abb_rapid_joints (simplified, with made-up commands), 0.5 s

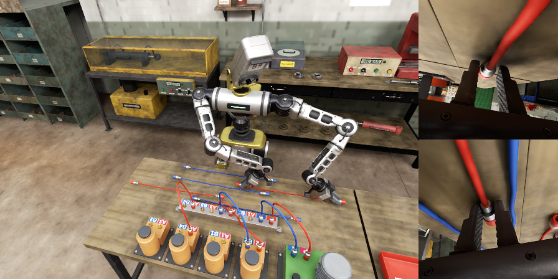R joints 59 -22 -109 67 -111 108 6, 263 65 818, 1 -55 -83, 100 2 0, 17. L joints 62 78 -118 108 27 -84 -26, 246 552 819, -3 77 -63, -100 -4 1, 23. Torso joints 469. Base. Camera 1146 200 1838, -74 -27 -62, -29 95 -6
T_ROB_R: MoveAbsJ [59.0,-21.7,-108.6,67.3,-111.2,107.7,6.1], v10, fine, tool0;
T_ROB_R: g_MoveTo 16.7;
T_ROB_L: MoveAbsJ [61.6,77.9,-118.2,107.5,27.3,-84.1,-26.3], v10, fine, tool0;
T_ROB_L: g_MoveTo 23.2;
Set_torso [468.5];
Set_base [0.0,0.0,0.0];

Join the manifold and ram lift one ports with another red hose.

T_ROB_R: MoveAbsJ [62.2,-15.9,-104.7,77.1,-110.2,106.3,9.9], v80, fine, tool0;
T_ROB_R: g_MoveTo 0.1;
T_ROB_L: MoveAbsJ [64.5,80.2,-115.4,110.1,33.7,-84.0,-29.1], v30, fine, tool0;
T_ROB_L: g_MoveTo 0.1;
Set_torso [467.7];
Set_base [0.1,0.1,0.0];
